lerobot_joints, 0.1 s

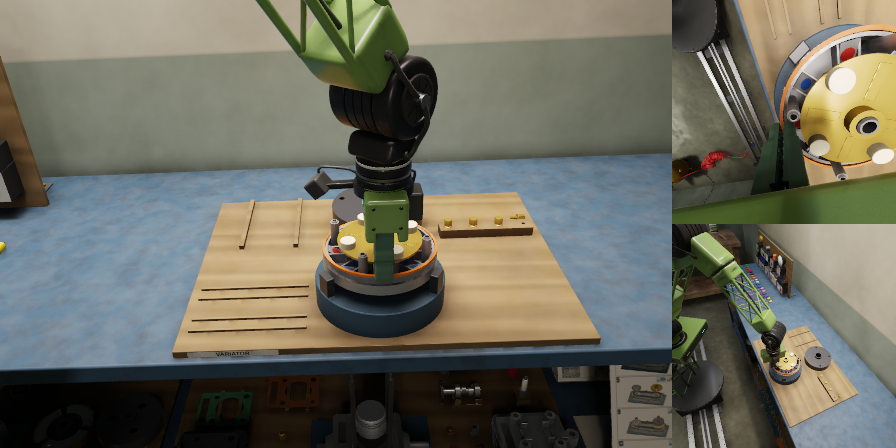R joints 12 31 112 -3 39 -133, 745 -157 96, -3 -2 -100, 84 54 -4, 3. Torso joints 577. Base. Camera 218 -441 538, 71 48 -51, 54 -84 -4
{"j1.pos": 12.4, "j2.pos": 30.9, "j3.pos": 111.8, "j4.pos": -2.6, "j5.pos": 39.0, "j6.pos": -133.0, "grip.pos": 3, "t1.pos": 576.6, "forward.pos": 0.0, "left.pos": 0.0, "turn_left.pos": 0.0}

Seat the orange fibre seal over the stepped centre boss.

{"j1.pos": 12.4, "j2.pos": 31.0, "j3.pos": 111.9, "j4.pos": -2.6, "j5.pos": 38.8, "j6.pos": -133.0, "grip.pos": 0, "t1.pos": 576.6, "forward.pos": 0.0, "left.pos": 0.0, "turn_left.pos": 0.0}
